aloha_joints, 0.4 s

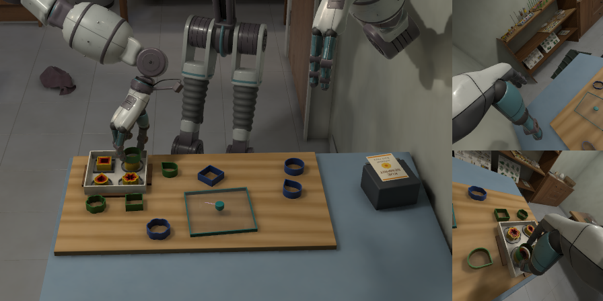R joints 93 34 -115 117 -146 86 -56, 583 -84 856, 1 0 -100, 89 -45 0, 27, tips 22 25 153, 22 90 154, 8 55 81. L joints 66 48 -12 101 51 -103 17, 714 441 1279, 0 0 -100, -100 0 0, 119, tips 21 13 152, 30 -130 154, 6 -130 154. Torso joints 540. Base. Camera 2160 613 2077, -79 -21 -58, -27 96 1
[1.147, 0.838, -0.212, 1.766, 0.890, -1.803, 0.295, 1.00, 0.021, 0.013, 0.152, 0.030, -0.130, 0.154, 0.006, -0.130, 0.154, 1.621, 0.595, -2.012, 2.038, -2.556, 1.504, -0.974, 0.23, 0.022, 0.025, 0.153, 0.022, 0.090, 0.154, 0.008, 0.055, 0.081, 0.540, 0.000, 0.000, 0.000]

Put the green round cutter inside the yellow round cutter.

[1.147, 0.838, -0.212, 1.766, 0.890, -1.803, 0.295, 1.00, 0.021, 0.013, 0.152, 0.030, -0.130, 0.154, 0.006, -0.130, 0.154, 1.613, 0.599, -2.012, 2.029, -2.557, 1.487, -0.976, 0.10, 0.022, 0.031, 0.152, 0.023, 0.085, 0.154, 0.008, 0.055, 0.081, 0.540, 0.000, 0.000, 0.000]
